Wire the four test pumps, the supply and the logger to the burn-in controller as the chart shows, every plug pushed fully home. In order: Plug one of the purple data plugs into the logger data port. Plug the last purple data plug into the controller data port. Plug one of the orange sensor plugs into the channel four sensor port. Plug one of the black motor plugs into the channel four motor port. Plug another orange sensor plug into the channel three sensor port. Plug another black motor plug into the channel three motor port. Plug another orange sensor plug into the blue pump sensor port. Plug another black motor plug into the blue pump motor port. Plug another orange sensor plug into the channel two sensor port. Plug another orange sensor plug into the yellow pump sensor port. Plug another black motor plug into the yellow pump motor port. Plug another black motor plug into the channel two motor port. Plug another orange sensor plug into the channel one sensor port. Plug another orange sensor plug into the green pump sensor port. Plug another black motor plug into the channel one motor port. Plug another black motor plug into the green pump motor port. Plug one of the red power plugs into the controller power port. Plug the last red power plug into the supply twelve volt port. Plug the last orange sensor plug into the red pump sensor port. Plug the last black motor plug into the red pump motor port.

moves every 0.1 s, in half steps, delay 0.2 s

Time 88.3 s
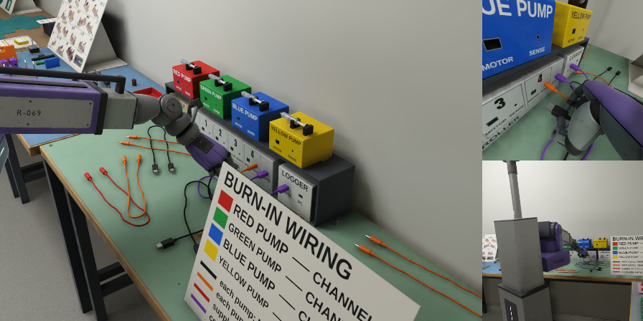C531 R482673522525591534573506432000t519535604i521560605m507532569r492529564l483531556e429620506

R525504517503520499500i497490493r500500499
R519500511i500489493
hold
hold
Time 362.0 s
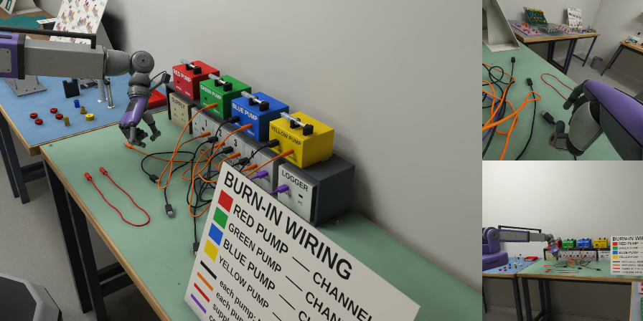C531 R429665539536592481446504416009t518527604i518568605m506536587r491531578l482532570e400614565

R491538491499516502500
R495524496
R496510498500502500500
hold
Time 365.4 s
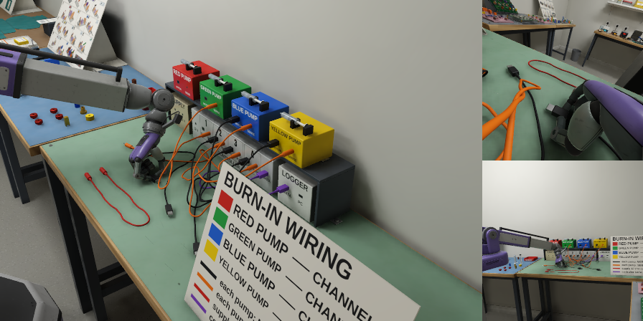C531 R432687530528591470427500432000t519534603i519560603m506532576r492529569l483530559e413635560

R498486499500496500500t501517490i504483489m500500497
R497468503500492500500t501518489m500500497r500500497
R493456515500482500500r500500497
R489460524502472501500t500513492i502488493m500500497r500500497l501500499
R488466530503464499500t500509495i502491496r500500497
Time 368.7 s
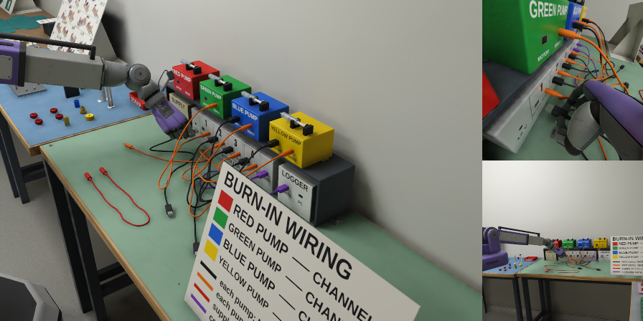C531 R453674572532590530557507418000t520534605i519560604m507533570r492528563l483531555e395622569

hold
R507498503498496499500
R516500508499490497500
R519500511499488497500
R517500510
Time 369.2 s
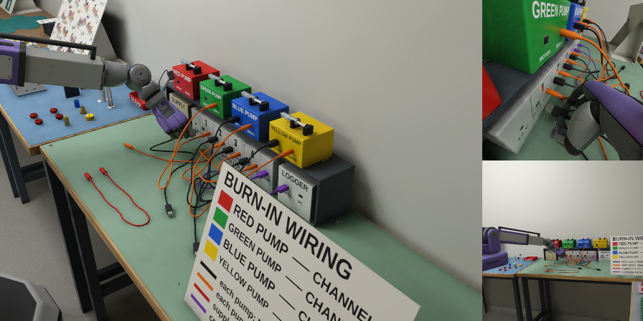C531 R455674573532590531560506420000t520534604i519560604m507533570r492528563l483531556e397622569

R512498508500496500500
R509498504
R504498502504502502500
R502498501505504503500
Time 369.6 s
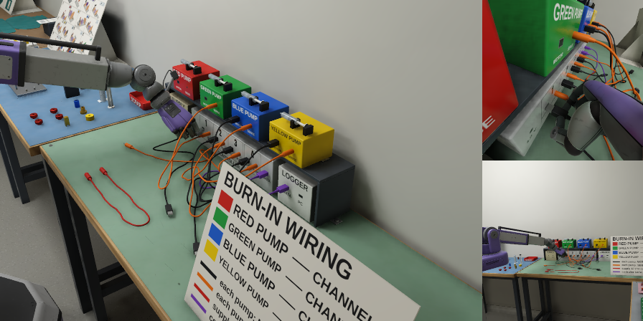C531 R457674575531590532563506422000t520534604i519560604m507533570r492528563l483531556e399623570

R502498501505504503500t500510494i502490495l501500501
Rt500512492i502488493
Rt501514491i503486492
Rt502516489i504484490
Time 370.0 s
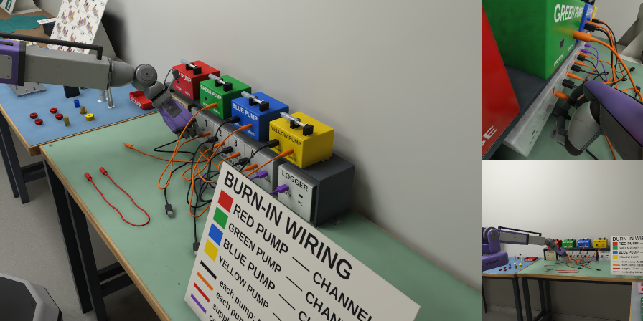C531 R458674575530589533561509421000t519535604i519560604m507533570r492528563l483531556e400622570

Rt502518488i504483489
R502498501t503526480i506476480m500500501r499501500l501500502
R505496503t504529476i507474476
R506496505501498498500t504530475i507474476l500500501
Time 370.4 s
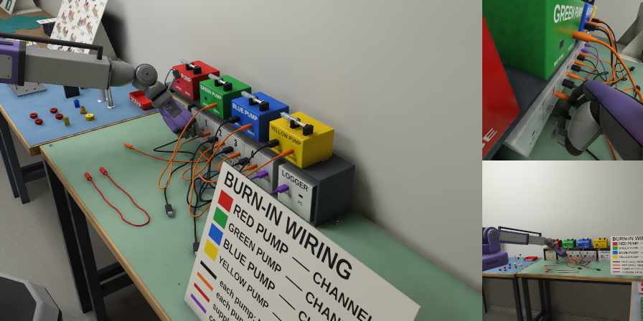C531 R458674575530589534561509421000t518535604i519559604m507533570r492528564l483531556e400622570

R506496505502500496500
R508498506501500494500m500500499r500500498
R509498509498500490500
R509498509499502493500
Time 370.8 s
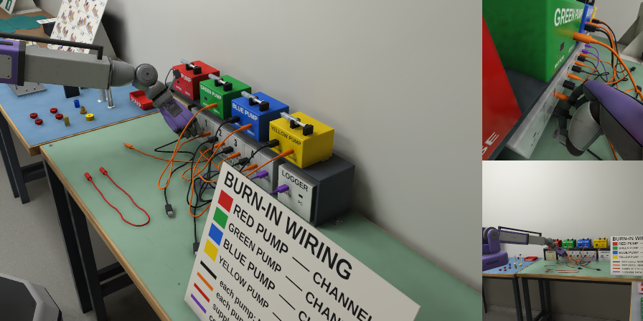C531 R459674576531589534561509421000t516536604i519560604m507533571r492529564l483531557e400622570

R511500510503504495500i508472474
R513502510507506499500
R515502511510506502500
R515502511511506505500
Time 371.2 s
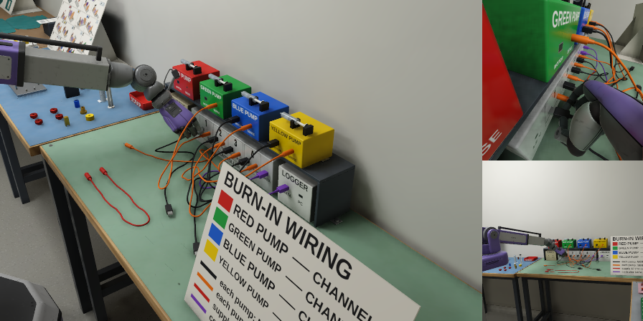C531 R459674576536587535559508420000t515537604i518561604m507533570r492529564l483531557e400623571

R515502509509506504500
R517504510
R515506509499502502500
R515506509
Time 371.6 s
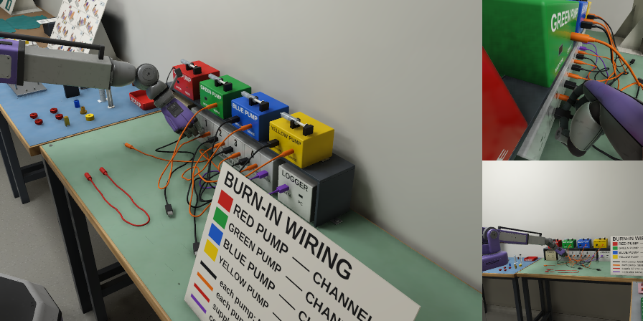C531 R460673577536585538556513418000t513537604i519561603m507532570r492529564l483531557e401623571

hold
hold
R514506509
R515506509502500501500
hold
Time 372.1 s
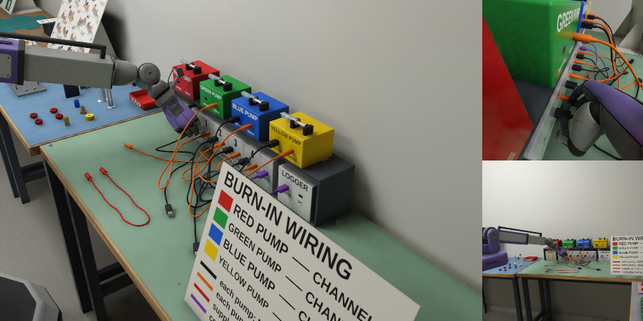C531 R461673578536586537555513417000t514537604i519561603m507532570r492529564l483531557e402623572

hold
R506502501496496498500
R497498497493494497500t508528478
R495498496493494497500t507521484i506478483m500500503r500500502l500500502
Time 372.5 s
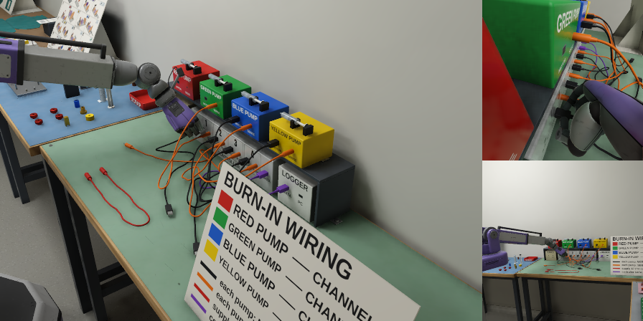C531 R461673578536585537554513417000t513537604i519561603m507532570r492529564l483531557e403623572

Rt504506495i502492496m500501510r500499506l500500507
Rt502494500i499505501m500503514r499501509l500501509
Rt502491502i499507502m500503512l500501511
Rt501491502i498507502m499503508r500501505
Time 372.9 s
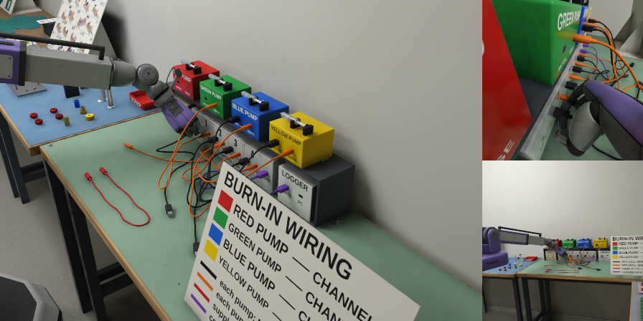C531 R460673578537586535557509418000t516536604i519561603m507532573r492528567l482531559e401623572

Rt501496500m499501503r500501503
Ri499504501m500501502r500501502
Rt500501499i499504501r500501502l500501502
Rt500501499r500501501
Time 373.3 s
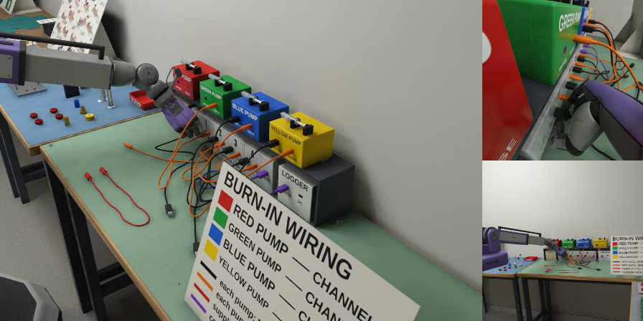C531 R460673578537586535557508419009t517527605i518566605m506536586r492530576l482532569e401623572

hold
hold
R485480484502502501500
R471460473502506501500
R454442461501516503500i500500501
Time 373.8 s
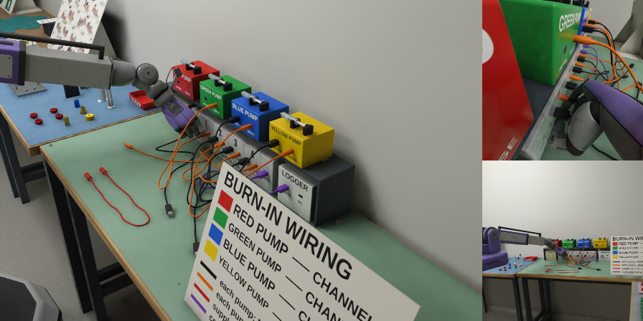C531 R460673578537586535557508418009t518528604i518567605m507536587r492531578l482532570e400622572

R449436454500528504500i500498500
R451440453500536504500
R459450455500540504500i500499499
R467460456500542504500
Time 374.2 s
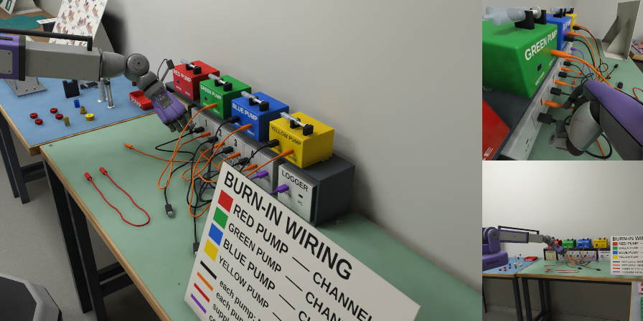C531 R452662570540587530546510412009t518528604i517568606m507536587r492531578l482532570e393611569

R470466455499542506500
R474470451499542506500
R476476447499542506500t500499500
R479484440500542504500
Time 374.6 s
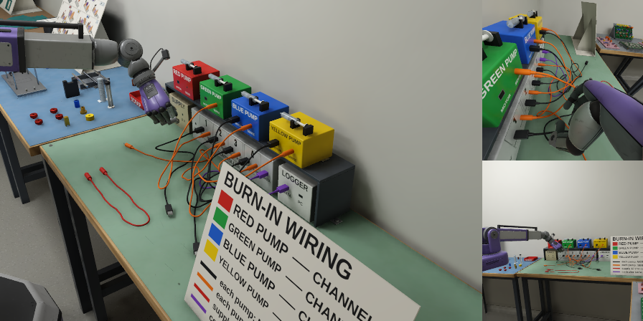C531 R446655562543588520523511403009t518528604i517568605m507536587r492531578l482532570e392606569

R482490434499542506500
R486496430499542506500
R487500428499542506500
R489506424500542504500
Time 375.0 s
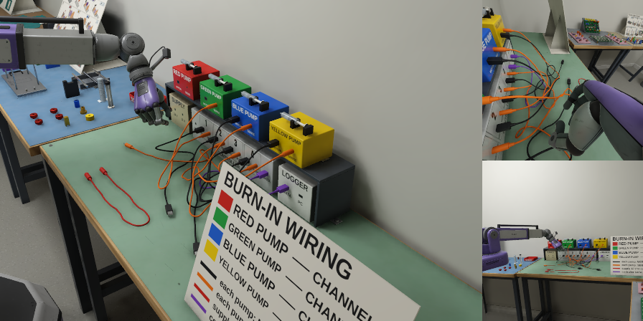C531 R442652550544589508494512401010t518527604i517568605m507536587r492531578l482532570e394602566

R491510425499542506500
R495514425499542506500
R498516428499542506500
R500520429499542506500
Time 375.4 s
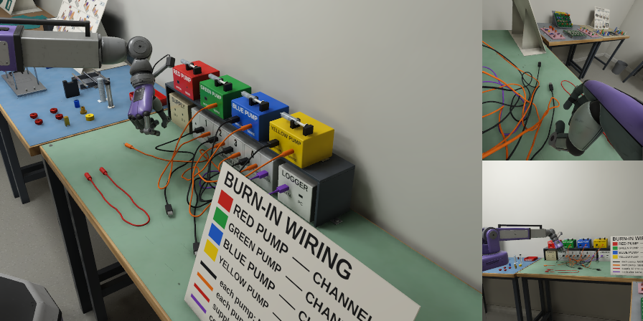C531 R440653535541591496466511407010t518527604i517568605m507536587r492531578l482532570e401603558

R503524433499540506500
R507528437499540506500
R510528441499540506500
R512532441499542506500
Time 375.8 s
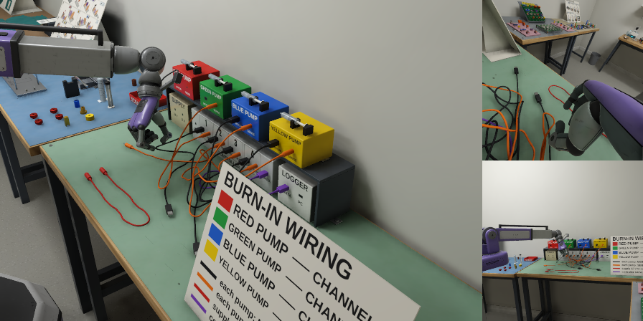C531 R440657521534593485441509420010t518527604i517568605m507536587r492531578l482532570e412606548

R513536444499542506500
R514540445499540506500
R514542451499536506500
R511544463499528506500
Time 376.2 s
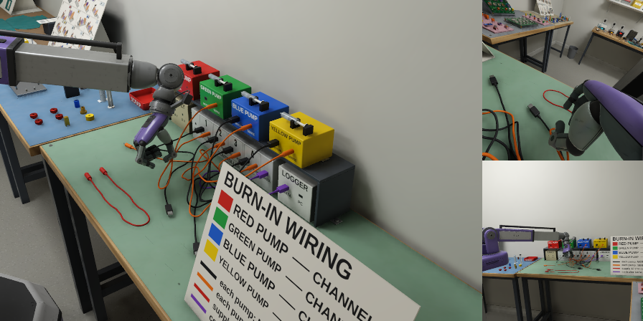C531 R442664509525594476420505440010t518527604i517568605m507536587r492531578l482532570e425612538

R507540475500518504500
R503524488
hold
hold
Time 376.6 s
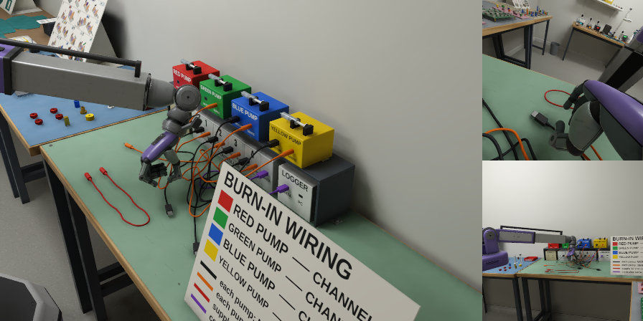C531 R444673501515595471410502457010t518527604i517568605m507536587r492531578l482532570e435621530

hold
hold
R504516486
R508536473501498498500
R512552466
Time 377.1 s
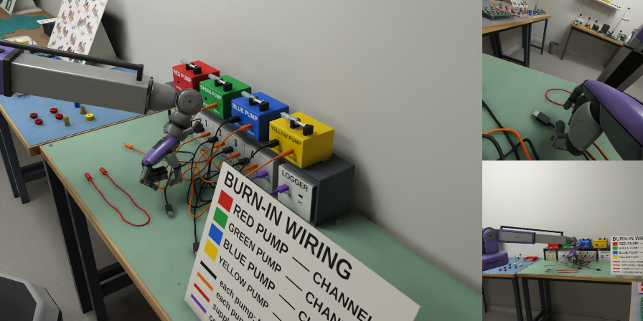C531 R444674501515595471409502458010t518527604i517568605m507536587r492531578l482532570e436622529

R511554472501498498500
R506548483
R501536494
R499518497
